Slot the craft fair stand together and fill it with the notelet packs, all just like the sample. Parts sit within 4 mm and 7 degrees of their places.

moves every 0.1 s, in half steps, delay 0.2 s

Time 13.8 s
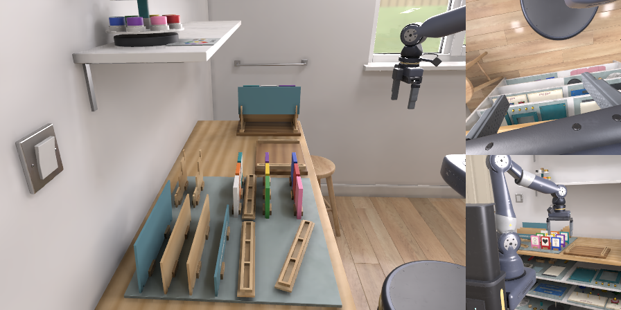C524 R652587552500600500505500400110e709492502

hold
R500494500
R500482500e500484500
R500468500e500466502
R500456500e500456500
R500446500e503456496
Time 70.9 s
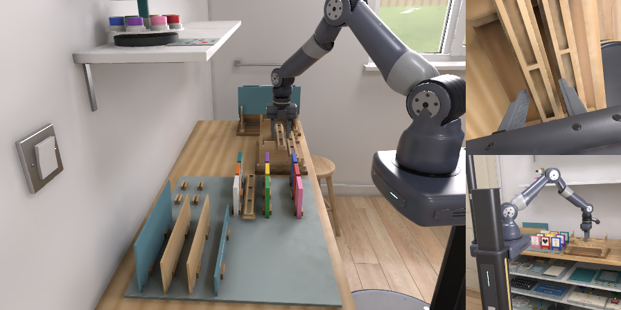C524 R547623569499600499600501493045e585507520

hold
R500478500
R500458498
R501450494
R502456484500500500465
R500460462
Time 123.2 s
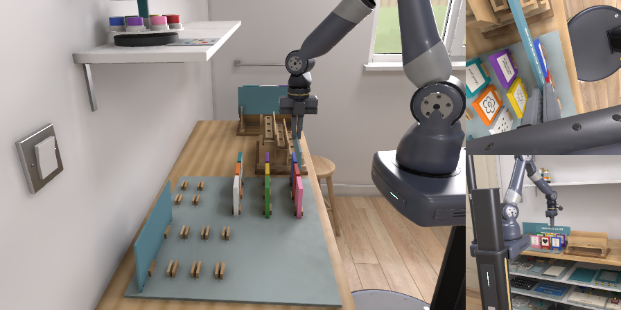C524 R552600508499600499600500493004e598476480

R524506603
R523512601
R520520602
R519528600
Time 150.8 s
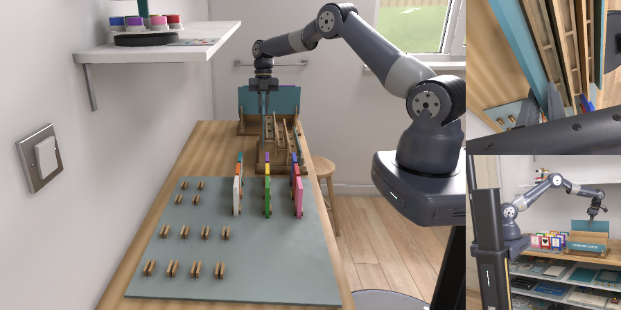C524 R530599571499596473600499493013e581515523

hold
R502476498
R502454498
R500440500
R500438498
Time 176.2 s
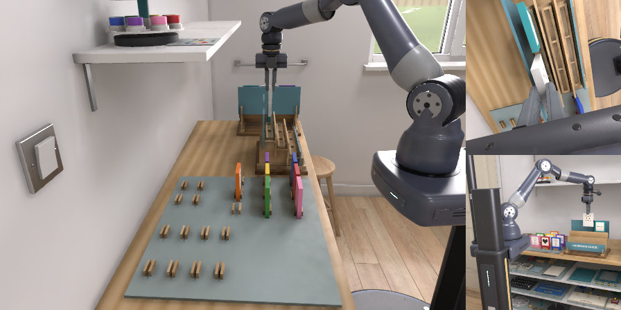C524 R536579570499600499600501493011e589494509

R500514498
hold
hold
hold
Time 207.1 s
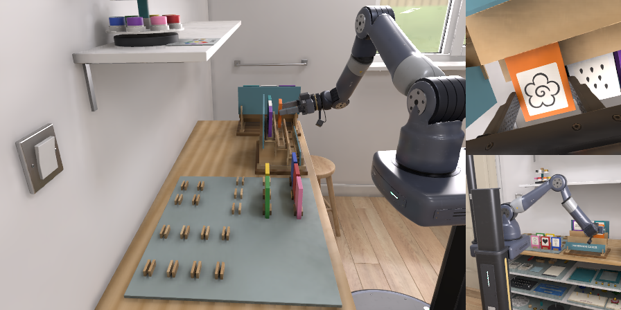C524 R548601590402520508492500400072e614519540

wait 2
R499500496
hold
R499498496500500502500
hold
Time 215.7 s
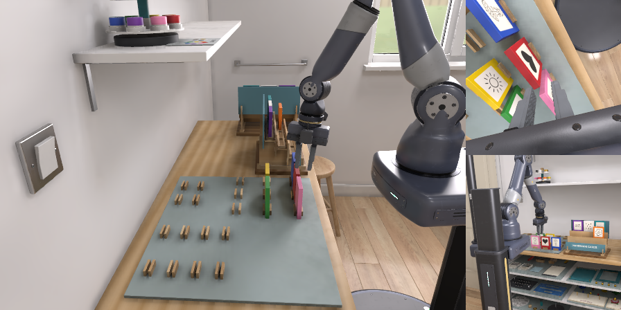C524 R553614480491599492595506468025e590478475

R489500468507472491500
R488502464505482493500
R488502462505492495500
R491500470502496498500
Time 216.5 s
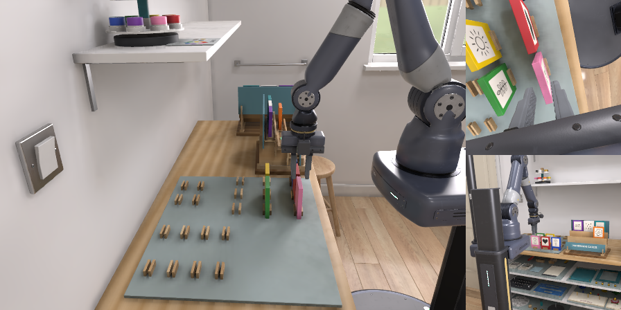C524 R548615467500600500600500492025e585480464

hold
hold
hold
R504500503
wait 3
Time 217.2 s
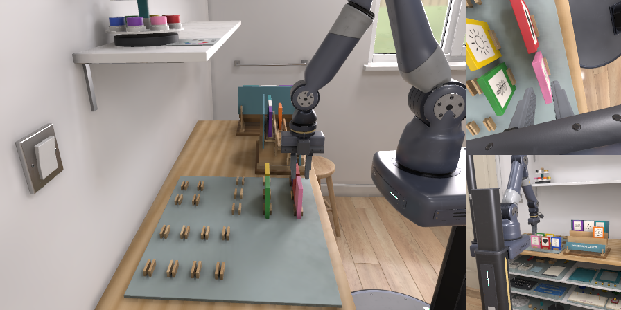C524 R549615467500600499600500493025e585480465

R500518502
R497536504
R498536502
R500524500
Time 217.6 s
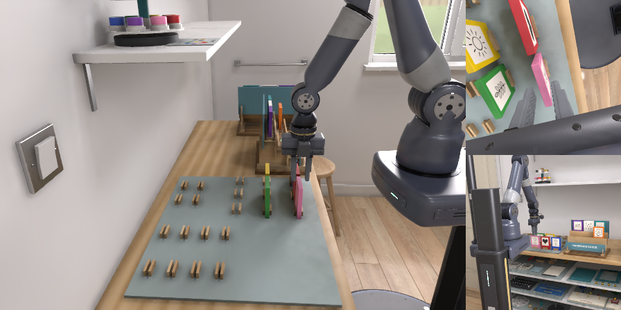C524 R549618468500600499600500493025e583481465

R502512500
hold
hold
R502498500502502502484
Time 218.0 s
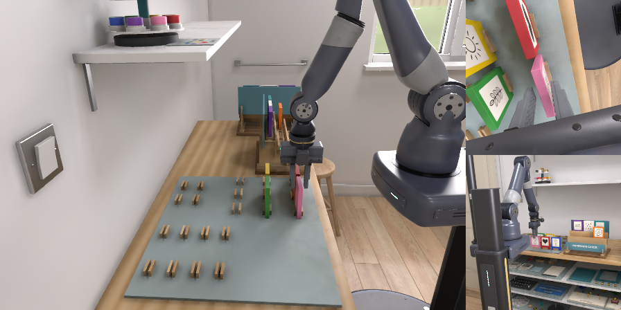C524 R548622468500600499600500493025e577484466

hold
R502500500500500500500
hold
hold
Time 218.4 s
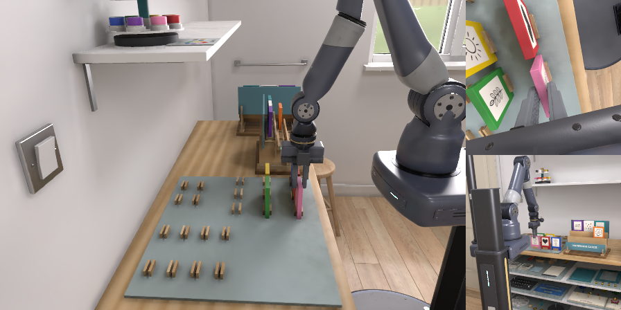C524 R548622468499600500600501492012e578484465

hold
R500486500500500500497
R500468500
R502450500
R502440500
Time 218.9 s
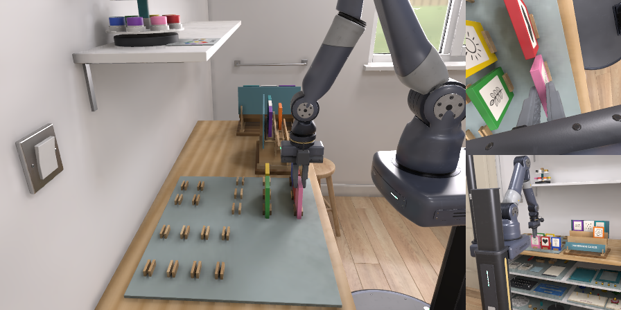C524 R548621468500600500600500492011e579484465

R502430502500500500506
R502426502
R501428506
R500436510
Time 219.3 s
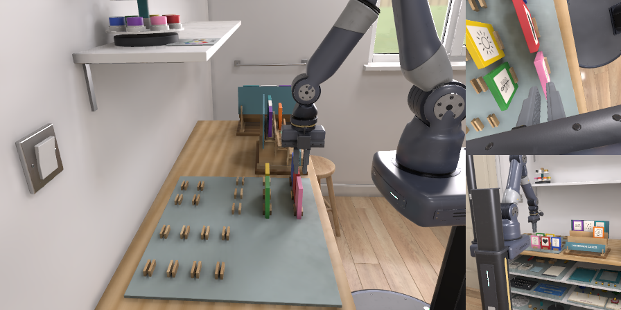C524 R548609468499600500600501492009e591477464

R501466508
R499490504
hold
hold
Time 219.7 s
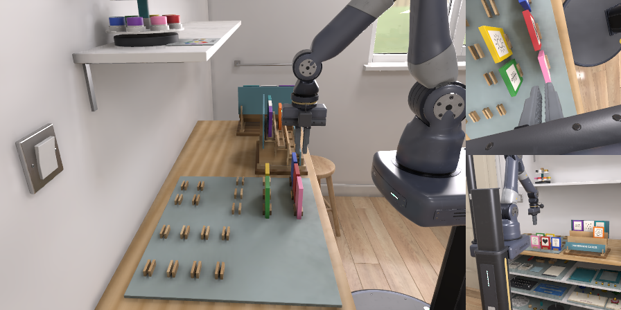C524 R549596469499600500600501492008e602472463

R502514500500500500518
R502530498
R501546496
R501554496
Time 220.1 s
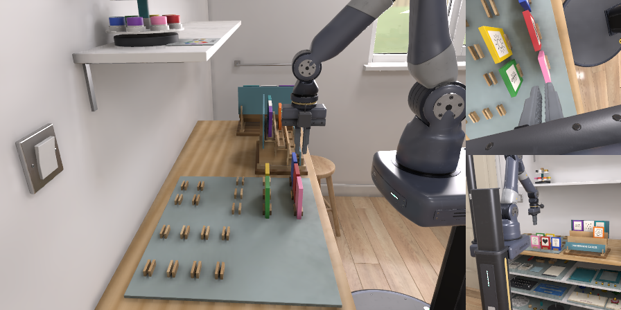C524 R548597469499600500600500492011e601472463

R501554494
R501552494498500500500
R501540496
R500526498
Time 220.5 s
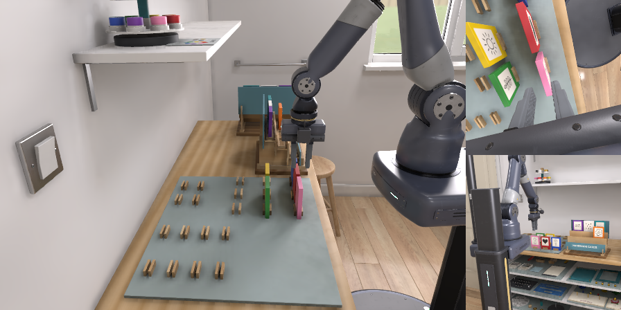C524 R549608468500600500600500492026e591476464

R502512500
hold
hold
hold
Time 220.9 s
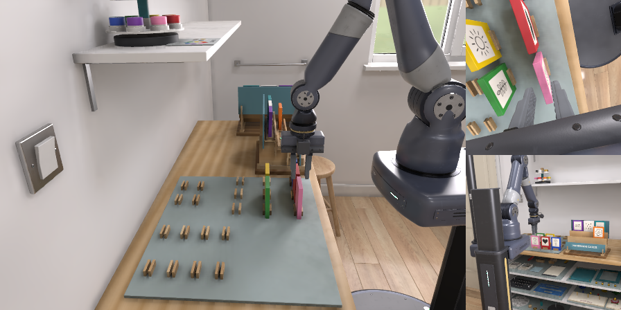C524 R548615467500600499600500492026e584480465

R500520500
R500538500
R500536500
R502522500
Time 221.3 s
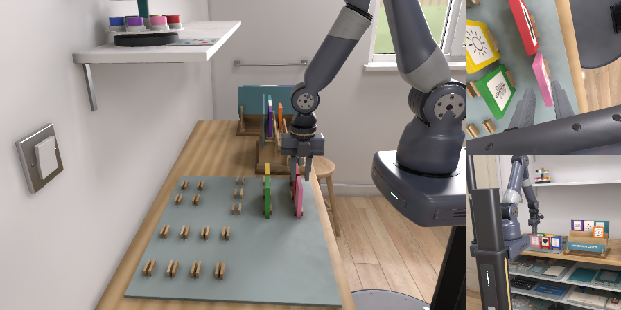C524 R548618468500600499600500492026e583481465

R502512500
hold
hold
R502498500500502500483
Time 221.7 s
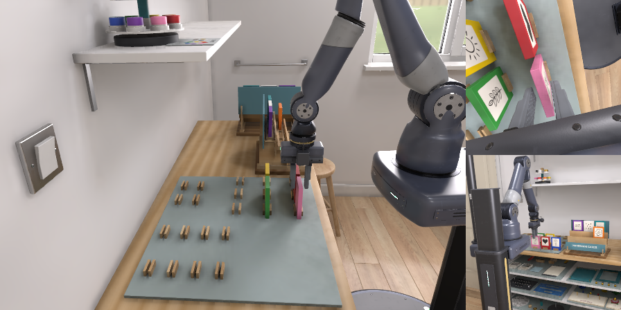C524 R548623467500600499600500492026e577484466

hold
hold
hold
hold
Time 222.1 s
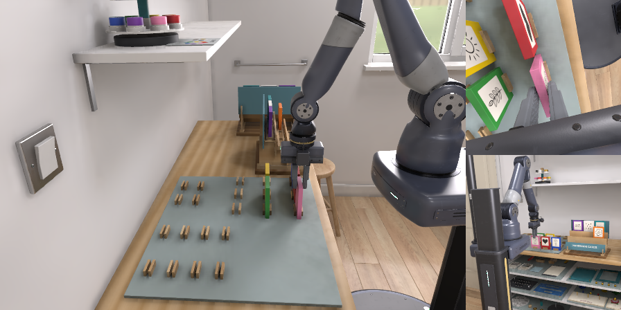C524 R549622467500600499600500491012e577484466

hold
R500484502
R500468502
R502452500
R502440500
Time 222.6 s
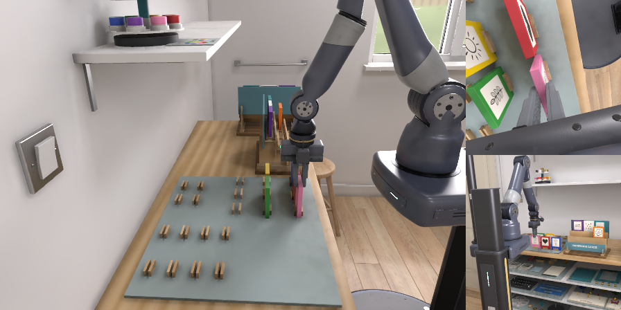C524 R548620468500600499600500491011e578484466

R502432500
R502428502
R501428506
R500432514
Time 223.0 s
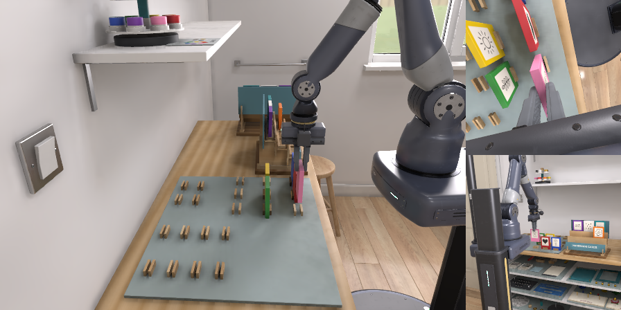C524 R549607468500600499600500491011e590477464

R500438538
R500448563
R501458585
R500466603
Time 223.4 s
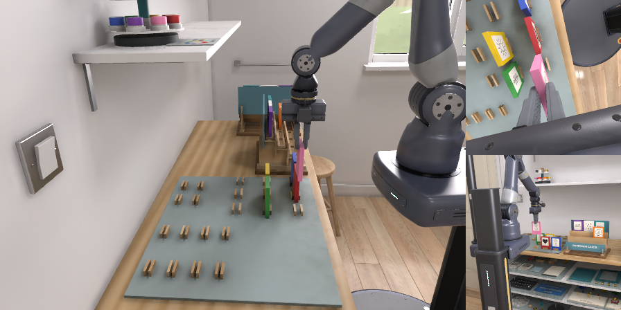C524 R549593473500600499600500492011e604472464

R499474609
R499480611
R501486609502498500500
R501492609
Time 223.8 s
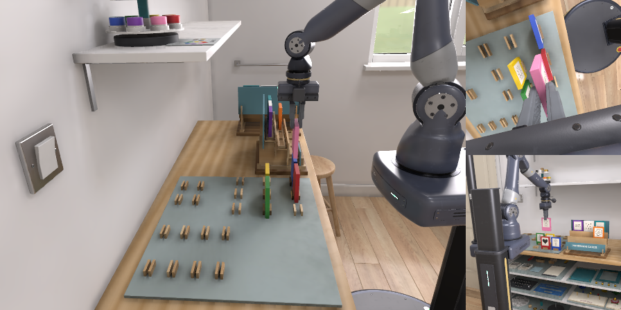C524 R548585495500600498600500492011e607471469

R499498609
R499502609
R499504609
R499506609
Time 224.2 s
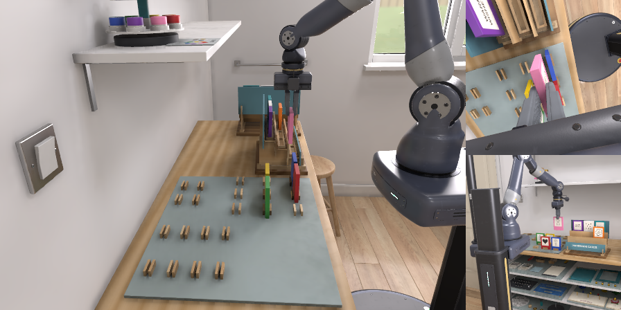C524 R548584519500600498600500492011e603474479

R501512609
R501516611
R499518607
R500522603
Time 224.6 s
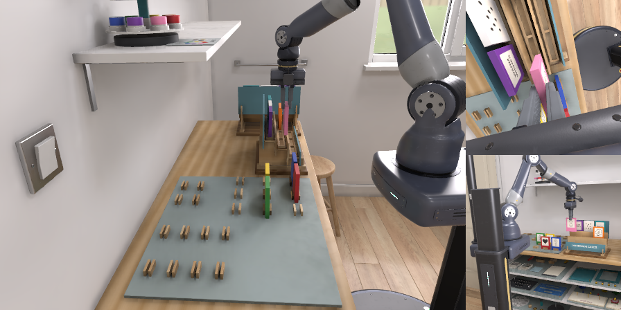C524 R547586543500600498600500492011e598480492

R500526591
R499528571
R499528544
R501526522
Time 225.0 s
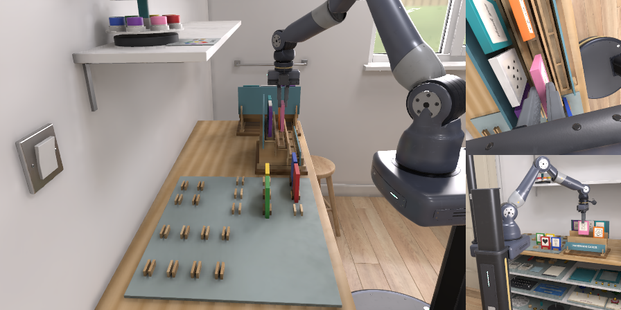C524 R547591565500600498600500492011e593490506

R501518506
R500510500
R500506498
hold
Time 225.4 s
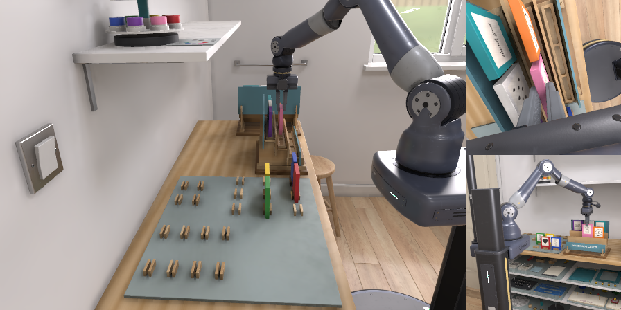C524 R547596569500600499600500492011e591495512

hold
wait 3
R501496496
hold
hold
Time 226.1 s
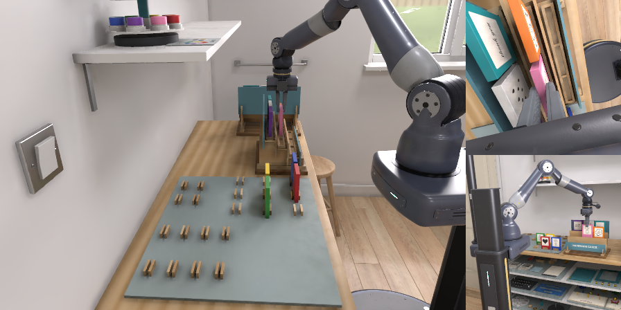C524 R547597569500600499600500492011e591495512

hold
R502502498
R503504496
R503506496
R500506498
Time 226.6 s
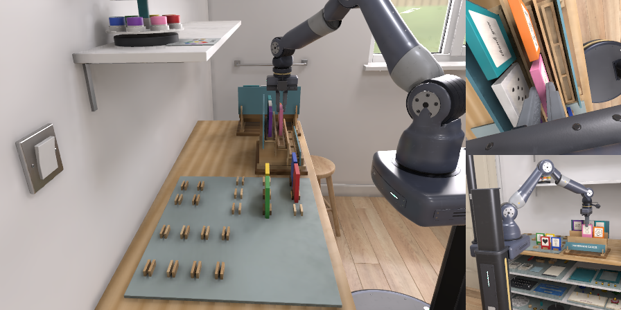C524 R547597569500600499600500492011e591495512

R500506500
R502506500
R502506498
R502508498
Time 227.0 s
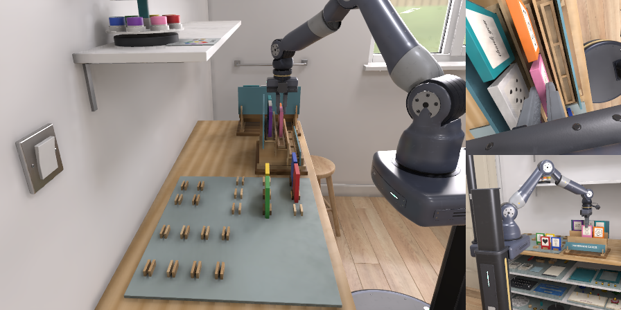C524 R547598569500600499600500492011e591495512

R500508498498500500500
R500506498
R503504496
hold
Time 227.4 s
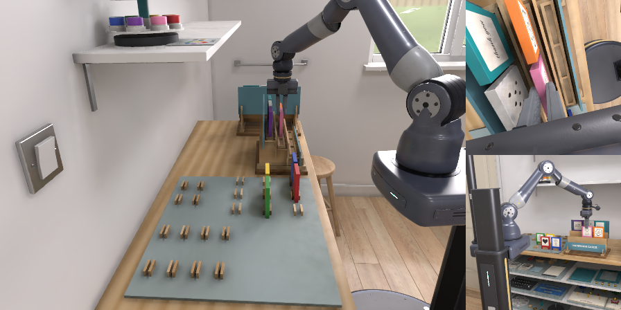C524 R547600569499600499600500492011e590496513

hold
hold
R500498498500500500500
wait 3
R500498498500500500509
hold
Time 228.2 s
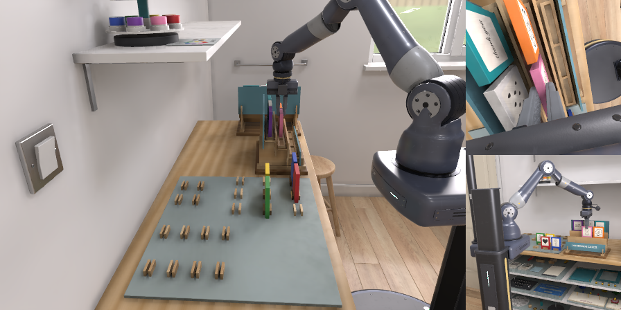C524 R547600569499600499600500492011e590496513

hold
R502500500
hold
hold
